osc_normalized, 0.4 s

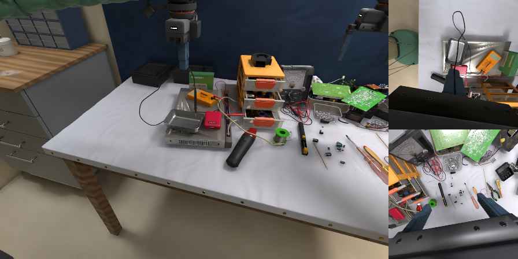R 839 -287 1026, 0 0 -100, 0 -100 0, 110. L 666 211 1017, 0 0 -100, 100 -2 0, 1. Camera 144 24 1232, 74 22 -64, 28 -96 0

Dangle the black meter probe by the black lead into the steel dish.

[0.000, 0.000, 0.000, 0.000, 0.000, 0.000, -1.00, -0.001, 0.003, -0.059, 0.000, 0.000, 0.000, 1.00]
